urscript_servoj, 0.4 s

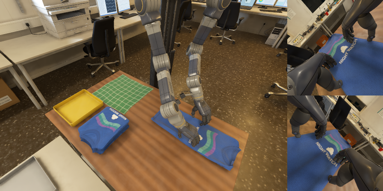R joints -19 27 43 51 21 -63 -84, 534 -128 832, 1 2 -100, 59 81 2, 51, tips 14 14 124, 21 80 125, 4 80 126, -12 80 122, -28 83 110. L joints -82 15 54 67 -45 -52 59, 447 -1 832, 1 0 -100, -98 -21 -1, 52, tips 15 -13 124, 21 -80 125, 4 -81 125, -12 -81 121, -28 -83 109. Torso joints 762. Base. Camera 842 -480 1514, -70 23 -68, 31 95 1
servoj([-0.3366, 0.4787, 0.7422, 0.8850, 0.3684, -1.0995, -1.4577]) # right
rq_move(120) # right
set_thumb([0.014, 0.014, 0.124]) # right
set_index([0.021, 0.080, 0.125]) # right
set_middle([0.004, 0.080, 0.126]) # right
set_ring([-0.012, 0.080, 0.122]) # right
set_little([-0.028, 0.083, 0.110]) # right
servoj([-1.4288, 0.2599, 0.9407, 1.1724, -0.7862, -0.9055, 1.0310]) # left
rq_move(116) # left
set_thumb([0.015, -0.013, 0.124]) # left
set_index([0.021, -0.080, 0.125]) # left
set_middle([0.004, -0.081, 0.125]) # left
set_ring([-0.012, -0.081, 0.121]) # left
set_little([-0.028, -0.083, 0.109]) # left
set_torso([0.762])
set_base([0.000, 0.000, 0.0000])

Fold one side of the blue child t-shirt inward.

servoj([-0.3137, 0.4877, 0.7411, 0.8186, 0.3754, -1.0542, -1.4959]) # right
set_thumb([0.015, 0.015, 0.124]) # right
set_index([0.021, 0.079, 0.125]) # right
servoj([-1.4038, 0.2684, 0.9353, 1.1107, -0.8187, -0.8579, 1.0624]) # left
rq_move(117) # left
set_index([0.022, -0.081, 0.125]) # left
set_middle([0.004, -0.080, 0.125]) # left
set_ring([-0.012, -0.082, 0.121]) # left
set_little([-0.028, -0.084, 0.109]) # left
set_base([0.000, 0.000, -0.0001])
